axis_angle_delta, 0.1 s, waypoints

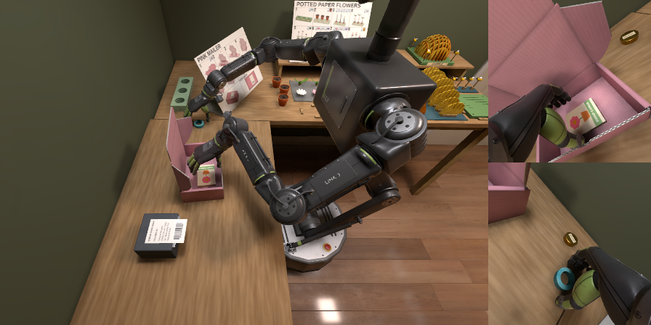R 556 -314 803, 2 0 -100, 98 18 2, 70, tips 15 4 125, 21 89 126, 4 89 125, -12 89 122, -28 91 109. L 526 5 854, 3 1 -100, -100 2 -3, 76, tips 15 -1 124, 21 -92 125, 4 -92 125, -13 -92 122, -28 -92 108. Base. Camera 476 556 1533, -11 -63 -77, -99 14 2

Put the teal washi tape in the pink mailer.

right position: 0.0 0.0 -0.9; rotation: -0.49 -0.87 -0.03 0.2; gripper: 4.8; thumb: 0.0 1.1 0.0; index: 0.0 -1.2 0.0; middle: 0.0 -1.3 0.0; ring: 0.0 -1.1 0.0; little: 0.0 -1.2 0.0
left position: -1.7 2.9 4.5; rotation: -0.07 -0.16 -0.98 5.9; gripper: 7.8; thumb: 0.0 0.1 0.0; index: 0.0 -0.1 0.0; middle: 0.0 0.0 0.0; ring: 0.0 -0.1 0.0; little: 0.0 -0.3 -0.1
base: 0.0 0.0 0.0
